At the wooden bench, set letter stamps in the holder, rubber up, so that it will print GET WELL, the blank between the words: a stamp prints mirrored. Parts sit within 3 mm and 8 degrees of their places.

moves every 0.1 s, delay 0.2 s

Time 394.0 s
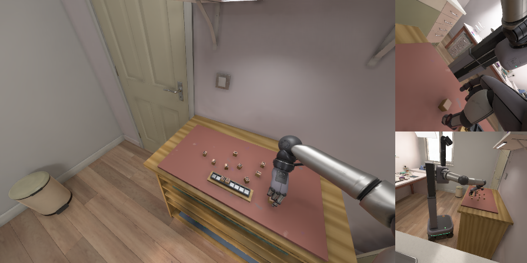C540 R569631312500600500457500410039t513504604i512575606m505537562r492534555e598575266 E500540

R499516500t500512500
R500517500t500510500i500489500
R500514500t500508500i500488500
R499511500t500508500i500494500
Rt500503500i500494500
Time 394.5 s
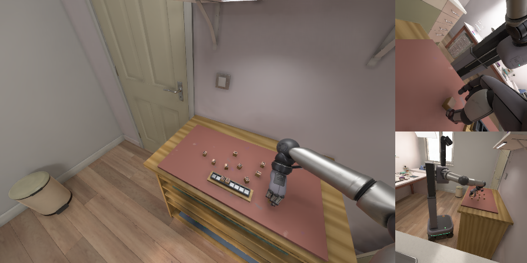C540 R569636312500600500457500410021t512516604i512564606m505537562r492534555e598576267 E500540

Rt500503500
Ri501494499
Rt500507499i501492498m500500497r500500498
Rt500502500i500500499m501500500r500499500
Rt500502500m500500501r500500501
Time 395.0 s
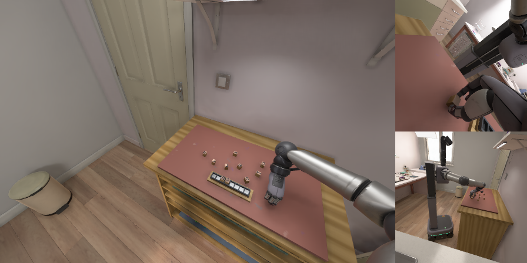C540 R569639312500600500457500410010t513523605i513554606m505537562r492534555e598577267 E500540

Ri500502500r500500501
Rt500502499
hold
hold
Rt500502500
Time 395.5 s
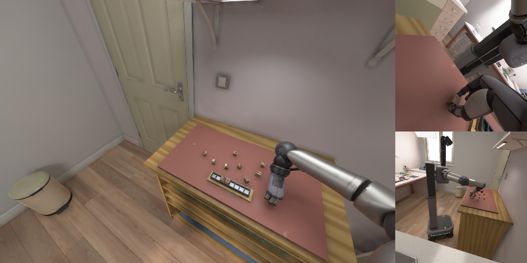C540 R569639312500600500457500410009t512524605i513555605m505537563r492534556e598577267 E500540

Ri500498500m500500499
R499494499t501506499i501493499m500500498r500500498
R499487499i501492498m500500497
R493478502500500499500i501493498r500500497
R483472506501501497500t500505499i500496499m500500497
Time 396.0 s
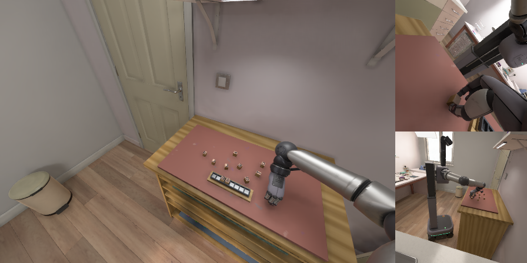C540 R569639312500600500457500410008t513525604i513555606m505537562r492534555e598577267 E500540

R465471513502502494500t500504499i500497499r500500498
R446474520503504490500t500503499i500498499m500500498r500501498
R431484526504506488500i500498500r500501499e469490543
R423494529504507487500t500502500m500500501r500500501
R429501526504506488500t500505499i501495499
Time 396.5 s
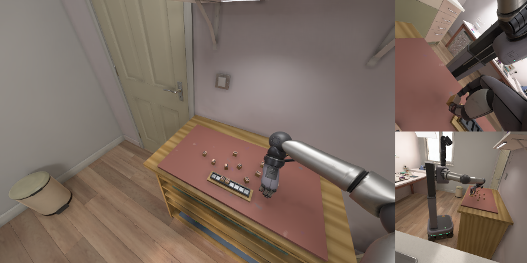C540 R560629316506600502455505411008t513525604i513554605m505537558r492534552e595573272 E500540

R441504521503505490500t500504499m500500501
R460503513502503493500t500503499i500496499
Ri500498499
R492500502501501499500t500502500
hold
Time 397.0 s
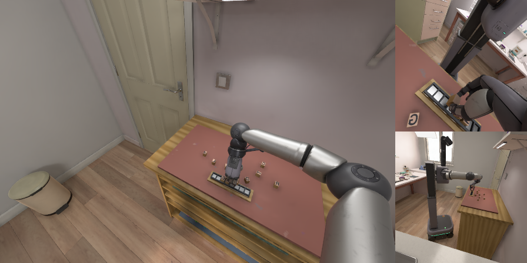C540 R534628326523597505450516415008t513525604i513554605m505537559r492534552e579569290 E500540

Rt500504499i500497499m500500501
Rt500506498i500495499m500500499
R499501499t500505499i500496500r500500499
R499505500501500499500t501505499i501495499
R499509500502501499500i501494499m500500498r500501498
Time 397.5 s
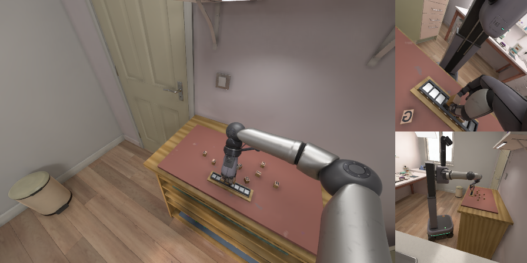C540 R532628327524597506449517415008t512525604i513554605m505537559r492534552e577569291 E500540

R499510500i501495499
R499509500t500503499i500497499m500500499
R499508500m500500501r500500501
R499506500t499502499
R498503499501500501500t500502500i501498500m500500502r500499502
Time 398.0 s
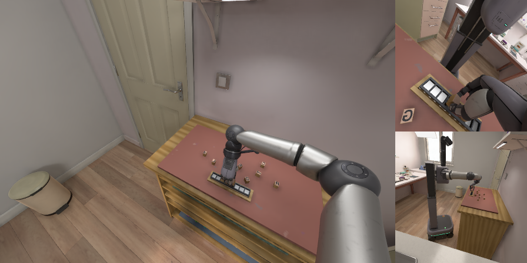C540 R532631327525597507449519416008t513525604i513554606m505537557r492535551e577570291 E500540

R498501498503499503500t500503500m500500502
R500501496507498508500t501505499i501496499m500500501
R502501495510497510500t500504499i500496499
R502502496510497509500
R501502497507498506500t500503499i500497499
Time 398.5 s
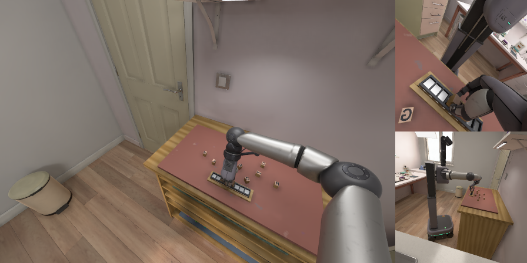C540 R532633327521597510449520416008t512525605i513555606m506537559r492534553e579571290 E500540

R499501498504499503500t500502500
R499500499m500500501
Ri500498500r500500501
hold
Rt501503499m500500501
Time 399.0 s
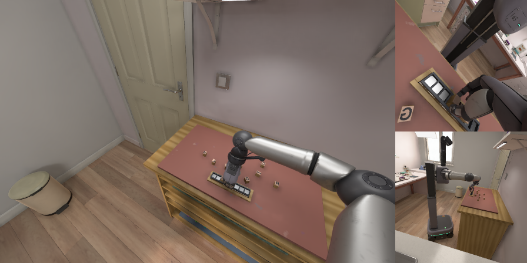C540 R533634327512597520449524417009t512524605i513554605m506537559r492534553e584571285 E500540

Rr500500501
R499501499e502506499
R499502499500500502500e503507498
R500502500498500504500e502507499
R500502501496500505500
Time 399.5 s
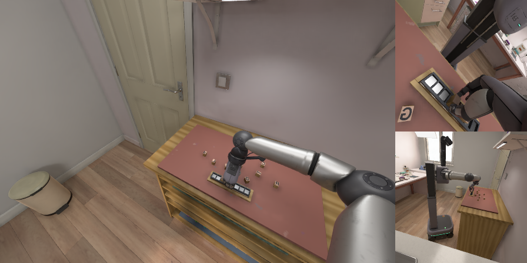C540 R533634327512597520449524417008t513524604i513554606m506537560r492534554e584572285 E500540

R501502502493500505500
R501502502490500506500m500500501
R501501502489500506500
R501502503489500507500
R500502502491500505500
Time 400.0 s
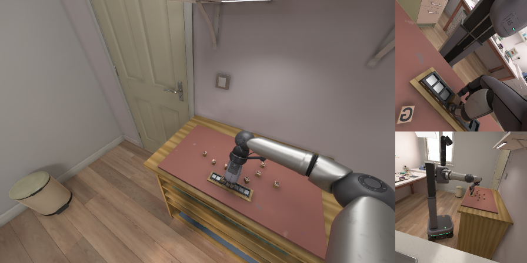C540 R533635327506599513448514416009t513524604i513554606m506537561r492534554e584575286 E500540

R500501501494500503500
hold
hold
R499501500499500500500
hold
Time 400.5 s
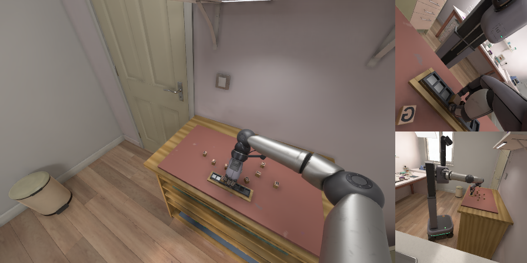C540 R533636328499600502447501415008t513524604i513554606m506537561r492534554e582577288 E500540

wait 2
Rt500501500i500499500
Ri500499500
Rt500499500i500501500
Rt500497500i500502500
Rt500496500i500504500
R500499499t500494500i500507500
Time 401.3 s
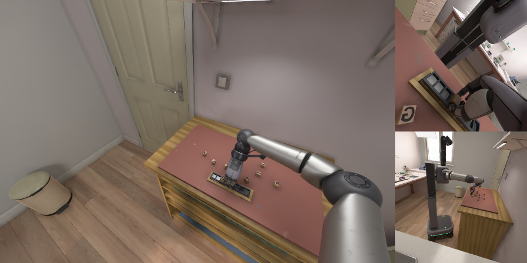C540 R533636328499600501447500415009t513524604i513555606m506537561r492534554e581577288 E500540

R500496499t500487500i500517499r500500501
R499491499t500484500i500522499m500500501
R499485499i500514499
R499481499i500505500
R499481499
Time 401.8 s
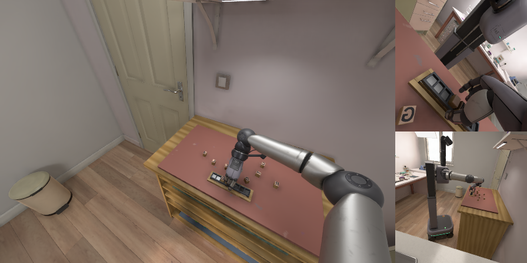C540 R533634328499600501447500415033t512509605i513573605m506537562r492534555e581576288 E500540

R499483499
R499488499t500499500
hold
hold
hold
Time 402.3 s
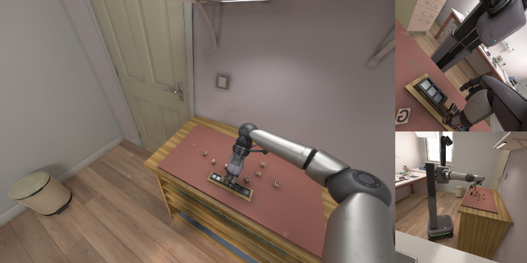C540 R533628328499600501447500415039t513504604i513575605m506537562r492534555e582573287 E500540

hold
R503500502500507500500
R509500504500515500500
R517499507500526500500
R523499509500535500500
R528499512500543500500e525504473
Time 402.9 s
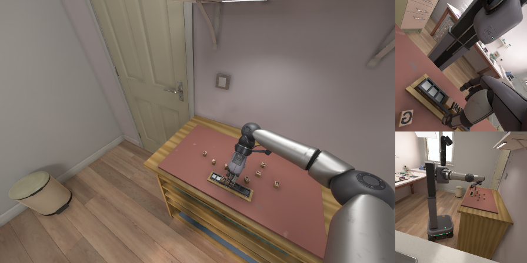C540 R535628328499600501439500421039t513504604i513575605m506537562r492534555e583573286 E500540

R532499514500549500500e527505468
R535499515500554500500e527505465
R537499516500556500500
R537501515500556500500
R536503515499555500500
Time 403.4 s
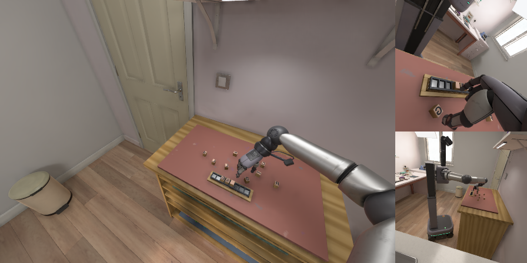C540 R548627334500600501403500476039t513504604i513575605m506537562r492534555e593574275 E500540

R533505514499551500500
R529507513500545500500
R523507510500535500500
R516506507500526500500
R509504504500515500500
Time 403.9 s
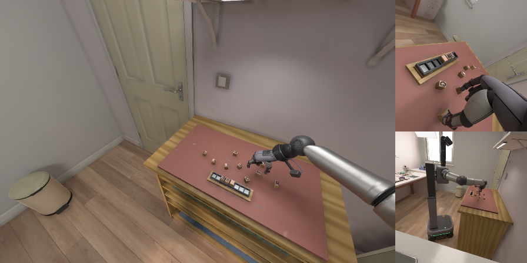C540 R563629340500600500412500548039t513504604i513575605m506537562r492534555e600575261 E500540

hold
hold
hold
hold
R499505499t500508500i500491500
R500512500t500511500i500488500
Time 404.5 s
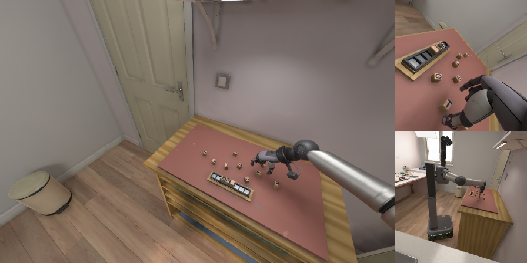C540 R566631342500600500422500563039t513504604i513575605m506537562r492534555e602575258 E500540

R500517500500501500500t500511500i500488500
R500517500t500510500i500488500
R499514499t500508500i500490500
R499510499t500509500i500495500
R499506499t500500499i500498500
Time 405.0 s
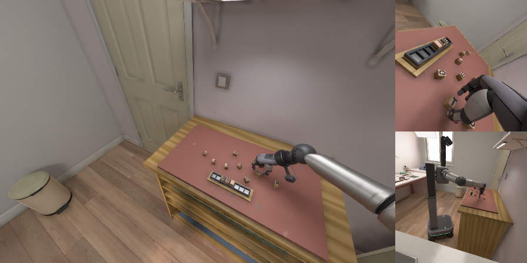C540 R566636342500600500423500564019t513516605i513559605m506537562r492534555e601576259 E500540

Rt501504499i501493499m500500499r500500499
Rt500500499i500499500m499500500r500500501
Rt500505500i500496499m500500499r500500499
Rt500507499i500496498m500500497r500500498
hold
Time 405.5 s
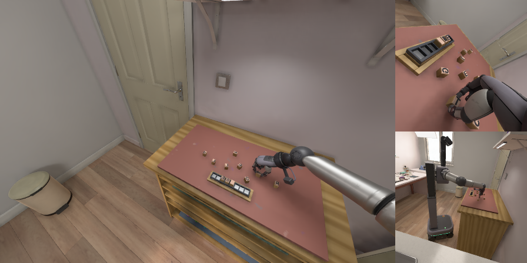C540 R566639342500600500423500564011t513522604i513553605m505537562r492534555e601576259 E500540

Ri501495499r500500498
Rm500500497r500500498
R499496500r500500498
R499491500t501506499i501494499m500500497r500500498
R498484499500501500500m500500497r500500498
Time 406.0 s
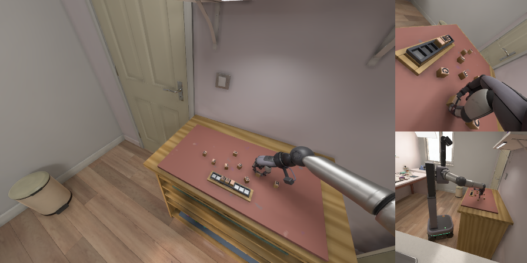C540 R566639342500600500423500564008t513524604i513552605m506537558r492534552e601576259 E500540

R496477498500504500500
R493473496499508500500
R489472494498514500500t500504499i500496499r500501499
R486476492496520500500t500503500i500497499m500500501r500501500
R482483490495526500500t500502500i500498499m500500502r500501501
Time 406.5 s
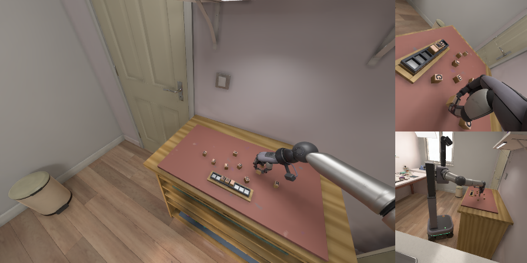C540 R565631341500600499427500568008t513524604i513552605m506537555r492534550e602575257 E500540

R479491488495531501500t500502500m500500503r500500502
R477496487495534502500i500499500m500500503r500499502e502501494
R475498486494537503500t500502500m500500503r500499502e501502498
R474499486494538503500t500503499i500497499
R474499486495539504500i500496499
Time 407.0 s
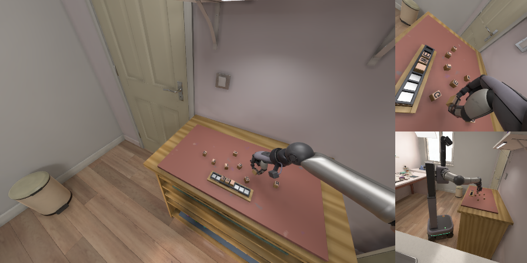C540 R557626336497600493459506591009t513523605i513553605m506537558r492534551e603574253 E500540

R475499485496539504500i500497499r500500501
R476499485496538505500
R477501486496537505500t500505499i501495499
R479503487497533505500t500506499i501493499m500500499r500500499
R481504488498530505500t500507499m500500498r500500498
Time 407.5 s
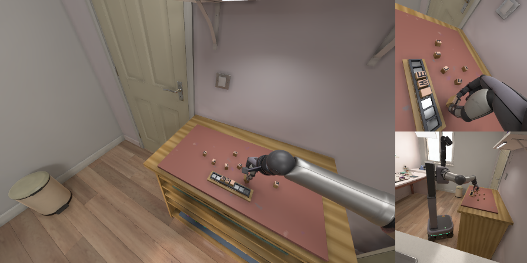C540 R547626330487599489513512598009t513523604i513553605m506537559r492534553e602573256 E500540

R484504490499524504500
R488503492499519503500t501505499i501496499r500501498
R492502495499512502500t500503499r500501499
Ri500497499m500500501r500500501
Rt500502499
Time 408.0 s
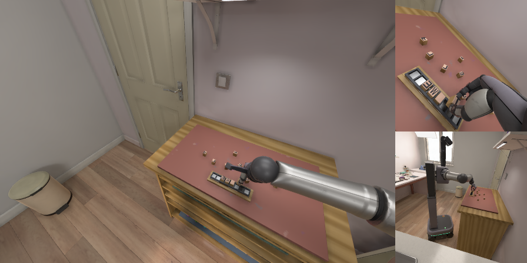C540 R540627326477597494547516587008t513524605i513553606m506537557r492535550e600570263 E500540

R498500499500501500500i500498499m500500502r500499502
hold
Rm499500502r500500502
Ri500498500
R499500500t501504500i501496499
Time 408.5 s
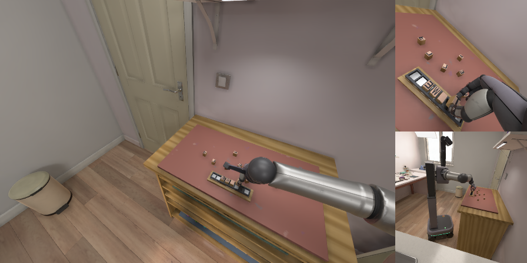C540 R539628326477597494550517585009t512523604i513553605m506537559r492534552e599570264 E500540

R499504499501502500500i501495499m500500499r500500499
R498508499501503500500i500496499
R498510499t500503499i500497499
R498509500i500498499
R499508500t500502499m500500501
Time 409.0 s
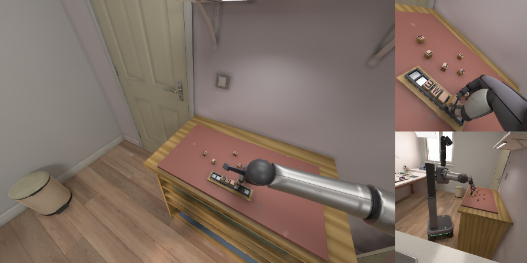C540 R539629325476597495552517584009t513523605i513553605m505537559r492534553e599570265 E500540

R499506500500500499500i500498500r500500501
R500504500499500498500t500504499i500496499
R500502501498500497500t501507499i501493499m500500499r499500500
R498502502494498493500t501505499i501494498m500500498r500501498e491498515
R496502503491497490500t500504499i500496499
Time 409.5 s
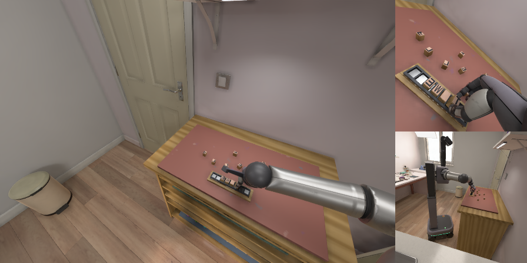C540 R539632326478597495553516583009t513523604i513553605m505536560r492534553e598571266 E500540

R496502503490497490500t500503499i500497499r500500499
R496502502492498494500
R498501501495499497500t500503500i500498500m500500501r500499501
Rt500502500
Rm500500502r500500502
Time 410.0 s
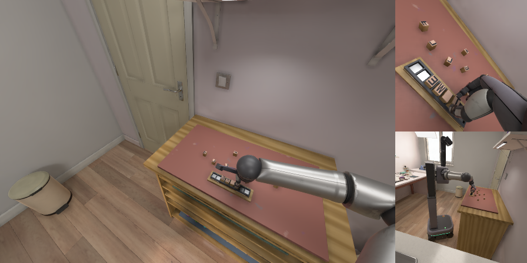C540 R539633326488598483552520583009t513523604i513553605m505537558r491534551e594569273 E500540

Ri500498499
hold
Rm500500501
R499500499
R499501499r500500501
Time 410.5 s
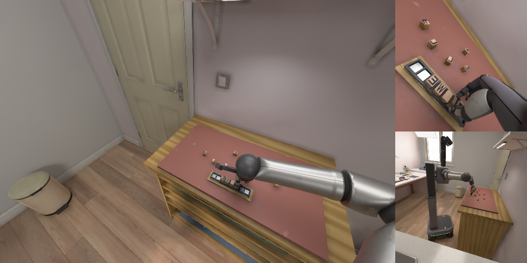C540 R538633326489598482552521583009t513523605i513553605m505536560r491534553e593569274 E500540

R499502499501500499500m500500501
R498502498504500498500
R498502498507499496500
R497501497510500494500
R497501496511500493500
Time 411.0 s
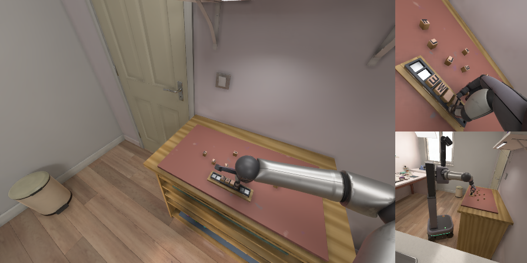C540 R538634326490598485552518583009t513523605i513553605m505536561r491534554e593569274 E500540

R497501496512500493500
R497501497510500494500
R498501498
R499501499503500498500
hold
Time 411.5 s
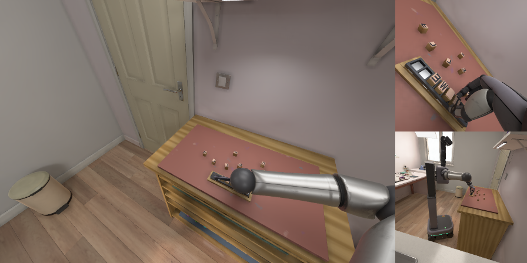C540 R538635325499600500553501585009t513523605i513553605m505536561r491534554e592569275 E500540

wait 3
Rt500501500i500499500
Rt500499500i500501500
Rt500497500i500502500
Rt500496500i500504500
R499499500t500495500i500505500
R499495500t500489500i500513500
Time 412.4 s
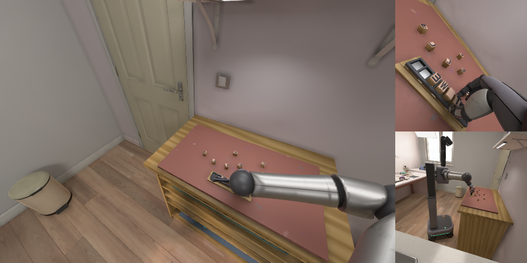C540 R538635325500600501553499585011t512522605i513554605m505536561r491534554e592569276 E500540

R499490500t500484500i500518500m500500501r500500501
R499485499t500487500
R499482499
R499481499
R499483499
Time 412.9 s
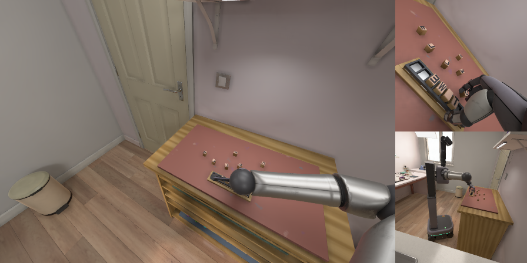C540 R538633325500600501553499585035t512507605i513572606m505536562r491534555e592568275 E500540

hold
R499494500
hold
hold
hold
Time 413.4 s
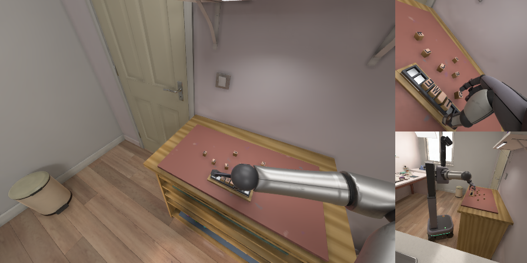C540 R538627325500600501553499585039t512504605i513574605m505536562r491534555e593566274 E500540

R497499509500496500500e499503502
R494500520500492500500e498504505
R491501534500486500500
R489502544500482500500
R488505550500479500500
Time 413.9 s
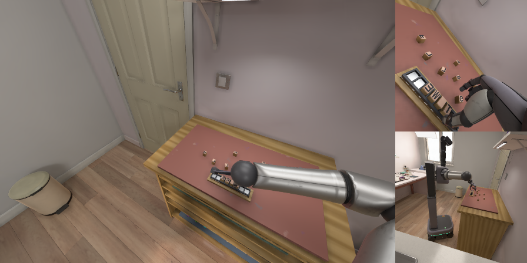C540 R537627329500600501548499588039t512504605i513574605m505536562r491534555e592567275 E500540

R488508550499478500500
R489510544500481500500
R491509534500485500500
R494505521
hold
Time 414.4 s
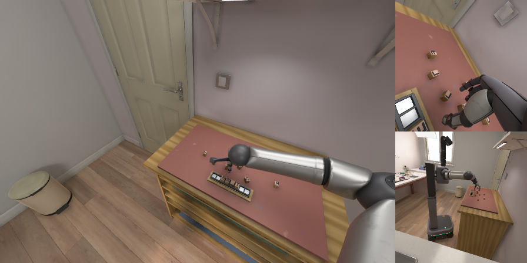C540 R533630349500600500522500598039t512504605i513574605m505536562r491534555e587567281 E500540

hold
R499500500
hold
hold
R499506499500499500500t500508500i500492500
R499512498t500512500i500488500
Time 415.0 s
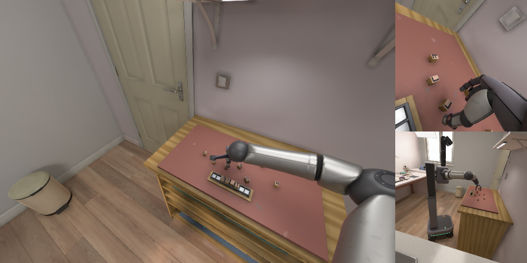C540 R532631353500600500516500599039t512504605i513574605m505536562r491534555e585567283 E500540

R499516498i500488500
R499517499500499500500t500510500i500488500
R499514499t500508500
R499511499t500509500
Rt500503500i500496500
